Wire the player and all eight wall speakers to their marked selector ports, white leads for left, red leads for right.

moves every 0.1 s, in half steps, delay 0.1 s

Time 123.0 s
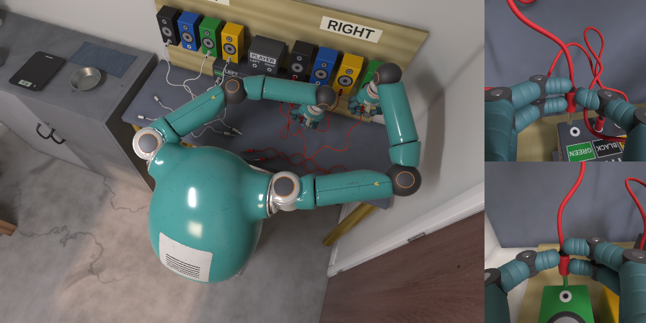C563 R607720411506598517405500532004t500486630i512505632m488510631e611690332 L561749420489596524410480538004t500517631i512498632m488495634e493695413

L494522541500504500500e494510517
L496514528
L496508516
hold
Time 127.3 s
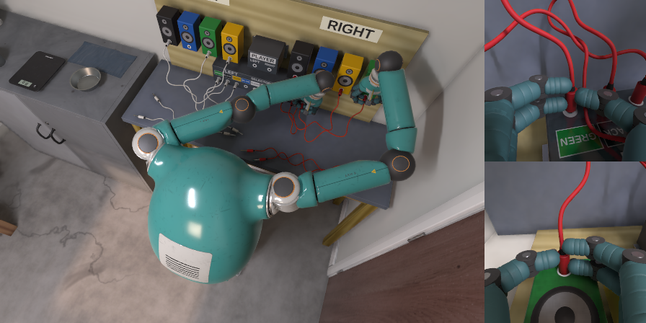C563 R612721423507598518406501534004t500486630i512505632m488510631e611690344 L564753440489596524410480538003t500517631i512498631m488495633e500706403

hold
hold
L503504512497500495500
L503502517496500489500e470478555
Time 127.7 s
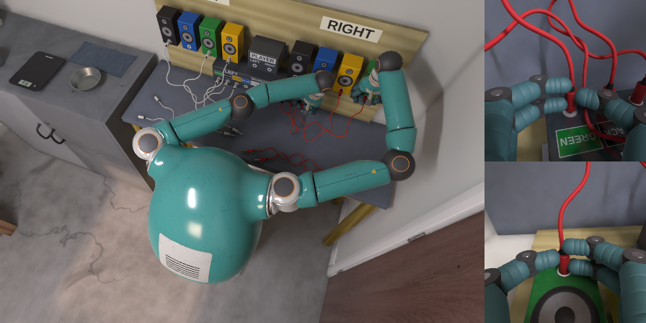C563 R612721423507598518406501534004t500486630i512505632m488510631e611691344 L564753440489596524410480538003t500517631i512498631m488495633e499705405

L502502520495500487500
L503504517496500489500
L502504515498500492500
hold
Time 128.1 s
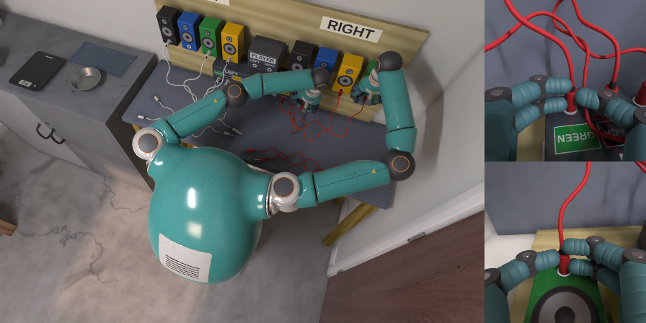C563 R612721423507598518406501534004t500486630i512505632m488510632e611690344 L564753440497598521409489539003t500517631i512498631m488495633e493701415

L502504511
L500504507
L499504503
L497504499
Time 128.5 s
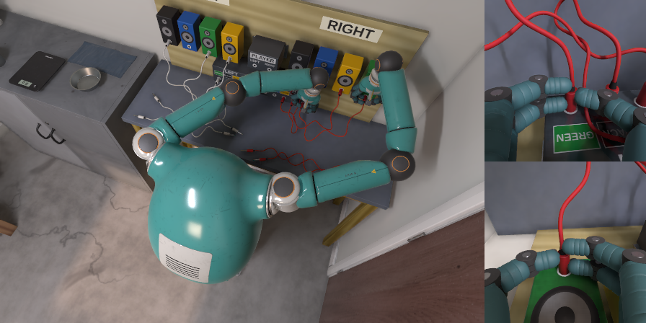C563 R612721423507598518406501534004t500486630i512505632m488510631e611690344 L564753441498598521408490539003t500517631i512498631m488495634e492701417

hold
hold
L500504504
L502504511
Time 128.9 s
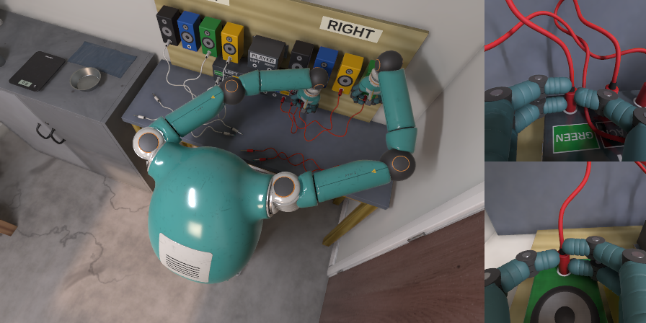C563 R612721423507598518406501534004t500486630i512505632m488510631e611690344 L564753441498598521408490539003t500517631i512498631m488495634e491700418

L504504514
L503504517
L502504515
L502504511
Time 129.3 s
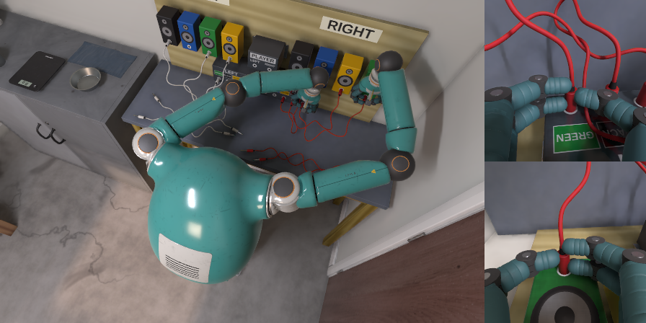C563 R612721423508598518406501534004t500486630i512505632m488510631e611690344 L564753441498598520408490539003t500517631i512498631m488495634e492701417

L499504505
L498504501
L497504499
hold
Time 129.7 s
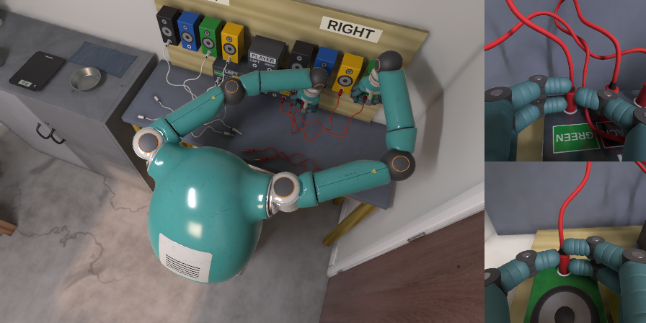C563 R612721423507598518406501534004t500486630i512505632m488510631e611690344 L564753441498598521408490539003t500517631i512498631m488495634e491701418

hold
R505502513503500501500i500487492 L496504498t500483490m500516490
Rt500510493i500493494m500493494 L493504497t500488493i500505494m500508493
Rt500500497i500506498m500503498 L493504497t500497496i500491499m500493498
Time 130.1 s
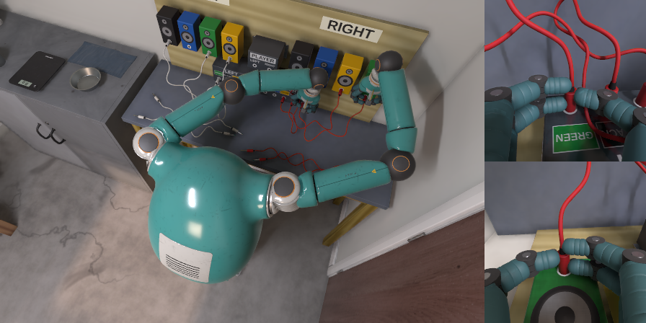C563 R612721424507598518406500534004t500486630i512505632m488510631e611690343 L564752440499598521408490539003t500517631i512497631m488495634e491700418

R504502511t500492500i500515500m500510499 Lt500505500i500485500m500487497
R501496506t500490501i500514500m500511500 L496498493t500508501i500487499m500488498
R499490503t500490503i500515501m500510501 L498492492t500509502i500486500m500487498
R498486492t500496500i500508500m500505500 L497482490t500507500i500493500m500494499
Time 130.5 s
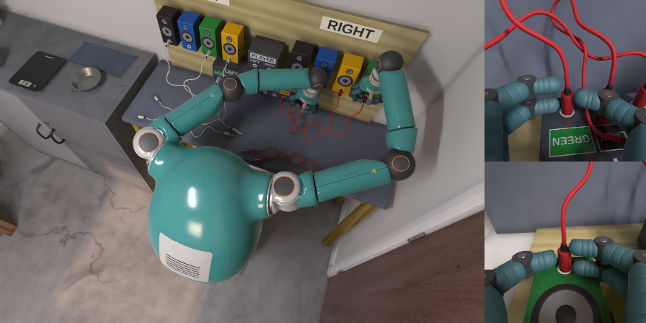C563 R612720425507598519406500534018t500481629i512515630m488517630e611690344 L563753440498598520408490539016t500519630i512486631m488485631e490700420

R496480481i500503500m500502500 L493476481t500504499
R495478468t500501499i500499500 L487472463500498500500
R493482457500502500500i500499500 L482474450500492500500t500501499e480466510
R492490444500510500500 L478476439499482498500t500498500
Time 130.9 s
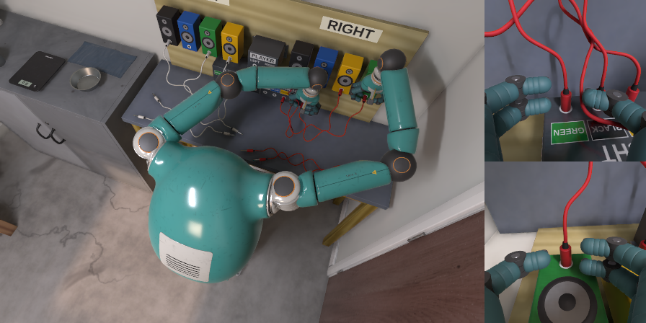C563 R612716421507598519406500534028t500477629i512522630m488521630e611690341 L561748435498598520408490538029t500525630i512479631m488479630e488696421

R491498431498520501500 L475480431499472498500t500497500
R492508421498530501500 L473482430499456498500
R491520415498540501500 L469488432499444498500
R491534415498548501500 L469494437499436498500t500499500e493476492
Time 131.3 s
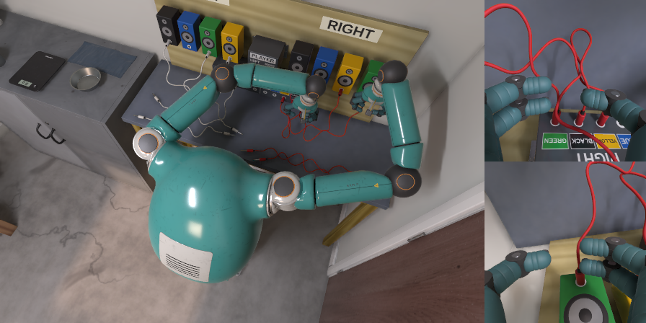C563 R610716406510598518412500547027t500478630i512521630m488521630e611691328 L556743421495598520402492517027t500523630i512479631m488479630e485690422

R488544417498552501500 L467500441499432498500e492480495
R487558424498552501500 L465504444501430497500e489486502
R487568431498552501500 L461512446501430497500e491490505
R488574440498552501500e485512444 L460518452501430497500e488490507
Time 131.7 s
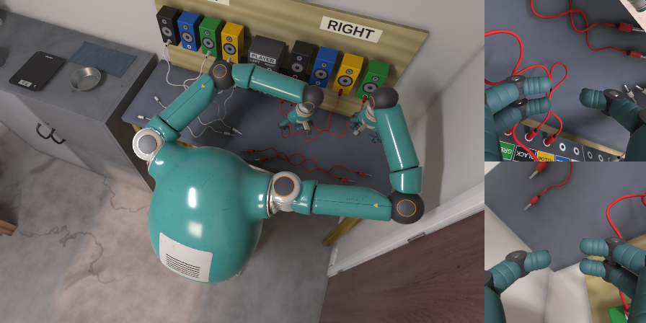C563 R607725388516598512436501576027t500478630i512521630m488521630e609693311 L548743407488598515405494468026t500522630i512479631m488479630e483686422

R488582449497552502500 L458526457501430497500e487492510
R487588459495552503500 L460534463502432499500
R488590468495550503500 L460538468502432499500
R488590477494548501500 L461548474502430499500
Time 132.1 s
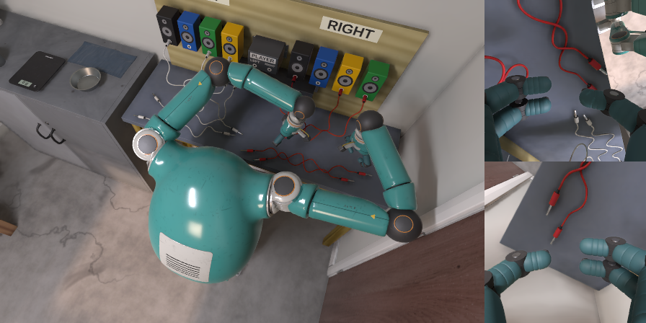C563 R604743376518598503470503595027t500478630i512521630m488521630e606695301 L539749398484598509434496425026t500522630i512479631m488479630e480684424

R488588484494546501500 L464554479503430498500
R489580493498542501500 L469558486503432501500e493506511
R492570498502536499500 L474558492503436501500
R494554501503526498500 L479552496502448499500
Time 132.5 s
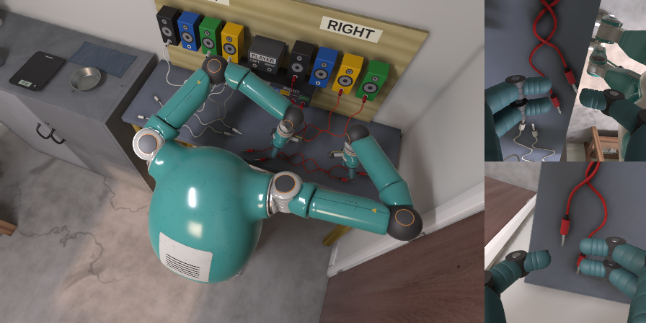C563 R602762372517598493504506600027t500478630i512521630m488521630e607694303 L531760393481598502480499402026t500522630i512479631m488479630e478685427

R495542503506516499500 L485546498502460499500
R497526502508508498500 L491532501500474500500
R497516499 L496522500500486500500
R498506501502500499500
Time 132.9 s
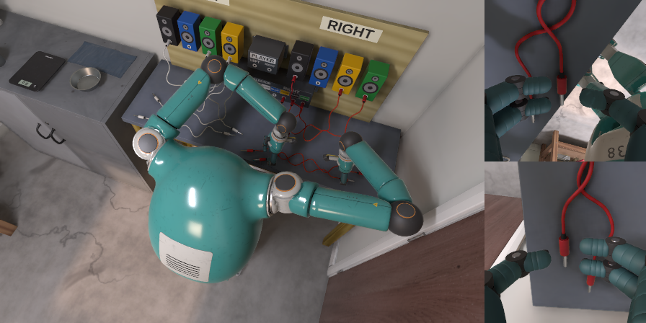C563 R601772372518598494519502598027t500478630i512521630m488521630e608694305 L527770392482598497511500401026t500522630i512479631m488479630e477688430

R501502502502500499500 L500504500
L500500500
hold
hold
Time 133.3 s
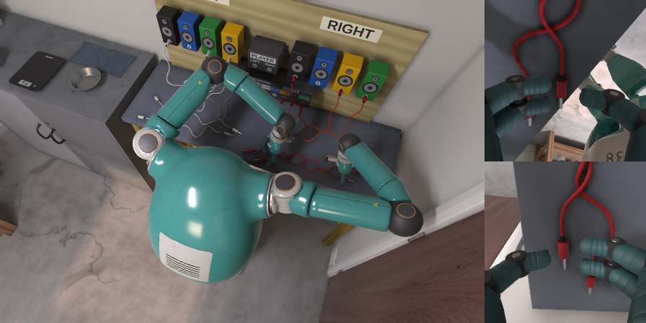C563 R601773372518598496519501598027t500478630i512521630m488521630e608694305 L527771392482598497514500401026t500522630i512479631m488479630e477688430

hold
R503510498 L494510501
R509522495 L490522503
R510530494 L489532504
R508534498 L490536503
